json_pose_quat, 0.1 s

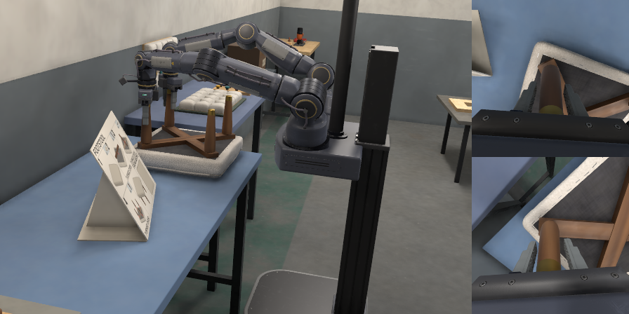R 666 -152 186, 0 0 -100, -81 59 0, 45. L 665 96 183, 0 0 -100, 26 -97 0, 45. Base. Camera -106 1960 734, 21 -92 -32, -97 -24 6
{"right": {"position": [0.666, -0.152, 0.186], "rotation": [0.002, -0.455, 0.891, -0.002], "gripper": 0.045}, "left": {"position": [0.665, 0.096, 0.183], "rotation": [0.000, 0.991, 0.130, 0.000], "gripper": 0.045}, "base": [0.000, 0.000, 0.000]}

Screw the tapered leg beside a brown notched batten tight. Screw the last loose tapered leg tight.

{"right": {"position": [0.666, -0.153, 0.186], "rotation": [0.002, -0.661, 0.750, 0.000]}, "left": {"position": [0.665, 0.095, 0.183], "rotation": [0.000, 0.929, 0.371, -0.001]}}
